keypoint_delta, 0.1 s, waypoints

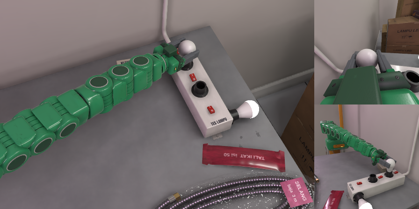R 145 1269 1029, 74 21 64, 66 -1 -75, 58. Camera 2169, 3 84 53, 100 -3 0

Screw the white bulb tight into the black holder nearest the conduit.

R481500528561502448516504430
